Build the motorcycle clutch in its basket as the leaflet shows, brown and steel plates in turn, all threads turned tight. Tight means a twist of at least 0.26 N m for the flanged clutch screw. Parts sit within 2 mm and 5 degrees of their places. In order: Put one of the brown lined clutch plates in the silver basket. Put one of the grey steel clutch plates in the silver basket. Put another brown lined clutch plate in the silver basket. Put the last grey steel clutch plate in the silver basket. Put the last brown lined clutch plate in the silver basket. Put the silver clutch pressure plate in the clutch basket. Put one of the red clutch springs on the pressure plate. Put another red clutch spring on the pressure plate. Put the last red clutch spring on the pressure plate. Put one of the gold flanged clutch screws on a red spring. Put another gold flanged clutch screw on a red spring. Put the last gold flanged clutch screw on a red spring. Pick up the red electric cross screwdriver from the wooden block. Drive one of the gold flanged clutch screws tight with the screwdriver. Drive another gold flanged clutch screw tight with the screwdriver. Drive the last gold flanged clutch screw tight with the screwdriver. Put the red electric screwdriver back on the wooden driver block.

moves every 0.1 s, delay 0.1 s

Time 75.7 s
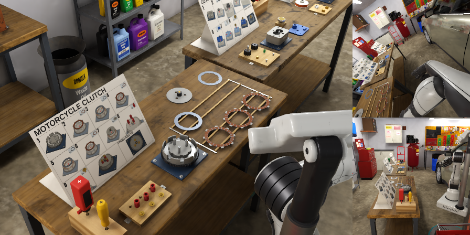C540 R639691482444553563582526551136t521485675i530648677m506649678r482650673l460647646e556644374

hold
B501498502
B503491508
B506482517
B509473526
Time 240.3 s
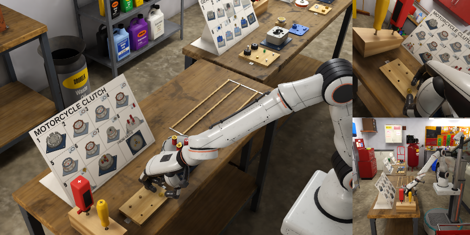C540 R489768470501600500408501539015t524540654i524593657m509562605r486557594l469556584e608645464

hold
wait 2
Rt500503501i500497500
Rt500505501i500495500
hold
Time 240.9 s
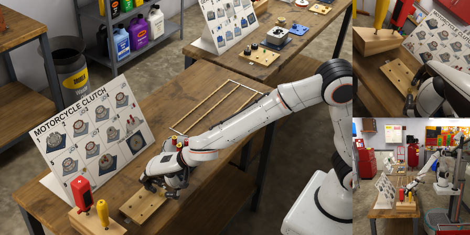C540 R489768470500600500408500539015t524541654i524592657m509562605r486557594l469556584e608645464

Ri501494500
Rt501502500i501494500
Ri501494500
Rt500503500i500494500
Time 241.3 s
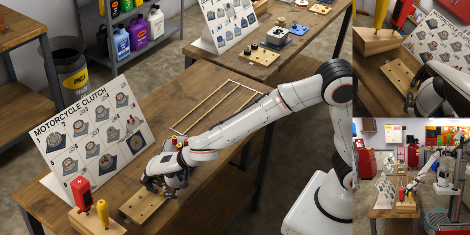C540 R489768470500600500408500539007t524546655i525585657m509562605r486557594l469556584e608645464

Rt500504500i501494500
Rt500504499i501494499
Rt500501498i500498498m500500499r500500499
Rt500503497i500497497m500500496r500500496l501500497
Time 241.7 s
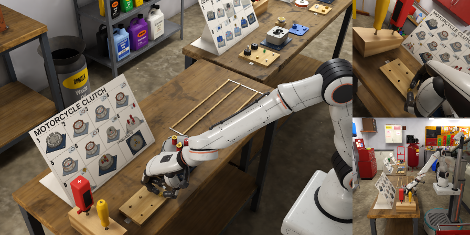C540 R489768470500600500408500539002t524548655i526580658m509562605r486557594l469556584e608645464

Rm500499495
Rt500503499m500500495r500500496l501501496
Rm500500495r500500496l501501496
hold
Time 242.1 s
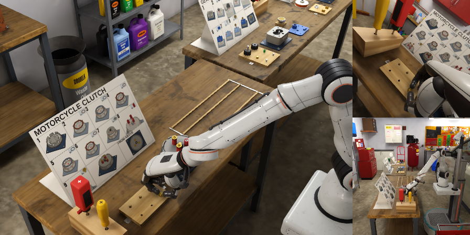C540 R489768470500600500408500539001t524548654i526580656m509561601r486557590l470556581e608645464

Rt501502499m500500496r500501496l500501497
hold
Rm500501497r500501497l500501498
R501498501
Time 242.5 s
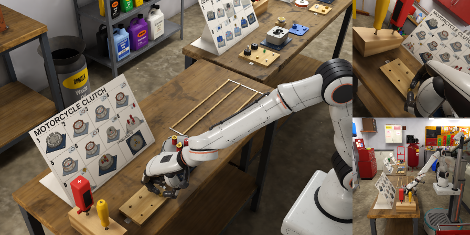C540 R489768470500600500408500539002t525548654i526580656m509562595r486558585l470558577e608645464

R501496501i500498499r500502498
R501492500
R501487500
R502478503
